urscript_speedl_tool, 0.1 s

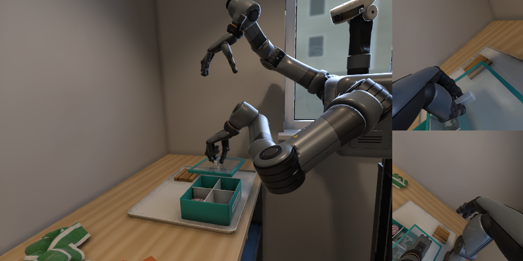R 89 -50 903, 0 100 0, -94 0 35, 96, tips 17 -13 122, 29 106 123, 6 107 125, -18 107 121. L 70 294 906, -4 100 2, 92 4 -39, 9, tips 16 -32 124, 24 -57 126, 6 -58 124, -13 -42 58. Base. Camera 427, -1 19 98, 100 6 0

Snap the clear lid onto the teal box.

speedl(in_tool([0.000, 0.000, 0.000, 0.00, 0.00, 0.00]), a=5) # right
rq_move(0) # right
set_thumb([0.000, 0.000, 0.000]) # right
set_index([0.000, 0.000, 0.000]) # right
set_middle([0.000, 0.000, 0.000]) # right
set_ring([0.000, 0.000, 0.000]) # right
speedl(in_tool([-0.215, 0.033, 0.011, 0.00, 0.00, 0.00]), a=5) # left
rq_move(255) # left
set_thumb([0.000, 0.000, 0.000]) # left
set_index([0.000, 0.000, 0.000]) # left
set_middle([0.000, 0.000, 0.000]) # left
set_ring([0.000, 0.000, 0.000]) # left
set_base([0.000, 0.000, 0.00])
